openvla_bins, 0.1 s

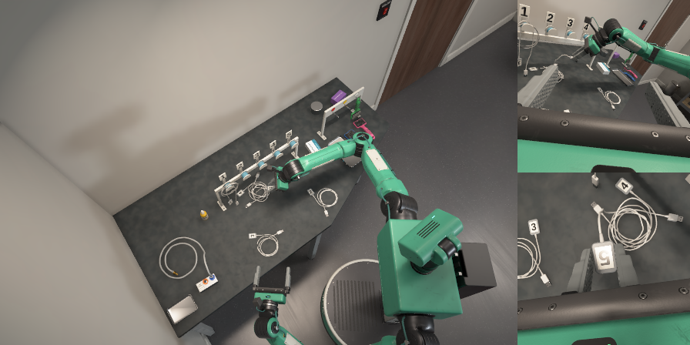R 62 74 1767, -48 43 77, -4 -88 47, 27. L 57 379 1373, 13 -84 52, 94 -5 -33, 110. Camera 2578, -6 -47 -88

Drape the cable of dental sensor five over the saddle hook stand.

126 120 110 128 127 133 54 128 128 128 128 128 128 255
